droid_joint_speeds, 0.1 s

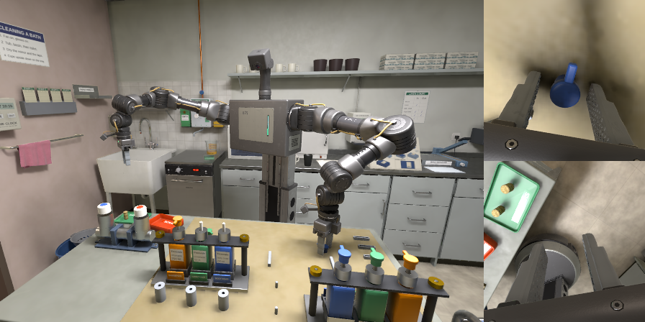R joints 113 44 -124 74 -78 21 131, 579 -469 252, 0 1 -100, -25 -97 -1, 38. L joints 86 72 -124 119 -56 -18 -146, 333 460 28, 0 0 -100, -99 12 0, 49. Torso joints 833. Base. Camera 1114 702 553, -75 -61 -25, -63 78 0

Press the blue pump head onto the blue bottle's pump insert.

[-0.02, -0.03, -0.01, -0.06, 0.01, 0.02, -0.03, 0.66, 0.00, -0.02, 0.00, -0.02, 0.00, 0.02, 0.01, 0.55, 0.000, 0.000, 0.000, 0.00]
